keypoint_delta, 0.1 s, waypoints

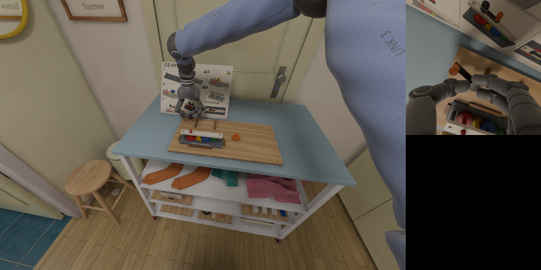R -66 463 679, 2 100 -1, 98 -2 19, 6, tips 0 -17 159, 15 6 159, -15 17 161. Base. Camera 527, 0 66 75, 100 0 0

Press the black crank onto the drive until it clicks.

R501491484506501505495501490t500519488i500489494m500479488 B500500500
